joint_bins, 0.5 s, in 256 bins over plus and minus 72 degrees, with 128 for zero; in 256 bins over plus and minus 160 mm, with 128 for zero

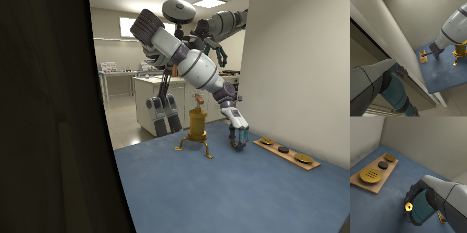R joints -58 135 44 101 47 -57 110, 754 -314 21, -1 0 -100, 86 -50 -1, 24, tips 22 35 153, 34 79 154, 9 80 155. L joints 140 29 -94 144 81 -90 116, 416 -27 361, 0 0 -100, -100 0 0, 119, tips 21 13 152, 30 -130 154, 6 -130 154. Torso joints 509. Base. Camera 1041 -1027 398, -65 68 -33, 72 69 1

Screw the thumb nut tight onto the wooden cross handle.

128 128 128 128 128 128 128 12 129 137 125 127 124 127 127 125 126 128 128 128 128 128 128 128 255 128 128 128 128 128 128 128 128 128 128 128 128 128
